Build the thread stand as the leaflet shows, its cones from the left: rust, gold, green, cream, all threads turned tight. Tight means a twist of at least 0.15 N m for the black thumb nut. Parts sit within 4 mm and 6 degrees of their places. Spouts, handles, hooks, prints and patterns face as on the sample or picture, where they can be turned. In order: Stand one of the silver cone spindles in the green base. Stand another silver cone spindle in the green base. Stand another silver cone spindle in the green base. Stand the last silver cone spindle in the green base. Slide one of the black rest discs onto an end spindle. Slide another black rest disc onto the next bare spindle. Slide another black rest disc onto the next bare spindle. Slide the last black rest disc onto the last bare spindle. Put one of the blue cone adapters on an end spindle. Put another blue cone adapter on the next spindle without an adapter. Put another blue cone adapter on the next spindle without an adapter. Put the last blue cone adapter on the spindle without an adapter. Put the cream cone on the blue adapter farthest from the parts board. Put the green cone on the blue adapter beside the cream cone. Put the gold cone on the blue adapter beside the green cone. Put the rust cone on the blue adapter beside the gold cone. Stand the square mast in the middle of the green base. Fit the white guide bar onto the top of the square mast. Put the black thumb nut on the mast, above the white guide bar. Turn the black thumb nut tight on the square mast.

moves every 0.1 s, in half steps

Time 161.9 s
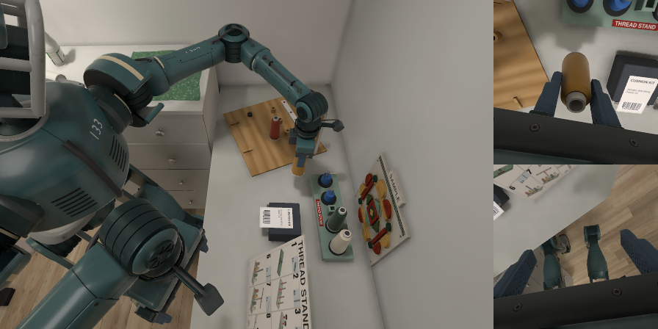C555 R465623273499600500459500409110e414582220 L534673371499600500486500401035e485608427

L590476440
L586486442
L578496449
L561504462e525502419
L541510475e516500442
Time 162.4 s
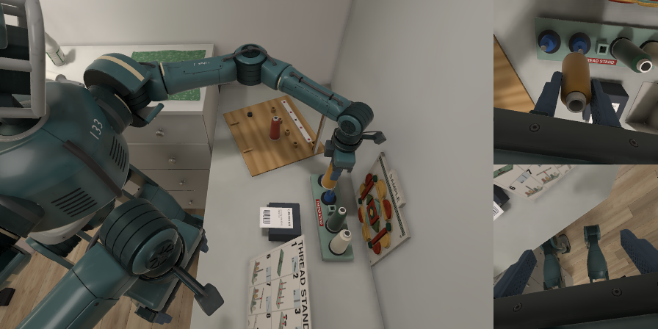C555 R465623273499600500459500409110e414582220 L554670357499600501486501401035e495608402

L522508490
hold
L502502501
hold
L500502500
